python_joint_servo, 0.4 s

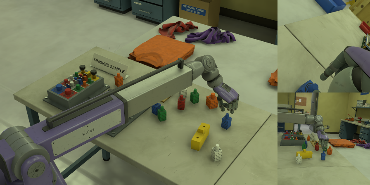R joints -8 90 291 -34 -76 69, 887 25 95, 0 0 -100, 54 -84 0, 7, tips 15 29 122, 15 66 123, 6 36 87, -9 32 78, -18 32 70. Torso joints 652. Base. Camera -58 -935 1115, 39 72 -58, 87 -50 -3
arm.servo_j([-0.142, 1.577, 0.291, -0.596, -1.321, 1.212])
arm.gripper.move(0.007)
arm.move_thumb(0.015, 0.029, 0.122)
arm.move_index(0.015, 0.066, 0.123)
arm.move_middle(0.006, 0.036, 0.087)
arm.move_ring(-0.009, 0.032, 0.078)
arm.move_little(-0.018, 0.032, 0.070)
torso.move(0.652)
base.move(0.000, 0.000, 0.000)

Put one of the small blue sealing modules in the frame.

arm.servo_j([-0.143, 1.566, 0.291, -0.598, -1.314, 1.217])
arm.move_little(-0.018, 0.033, 0.070)
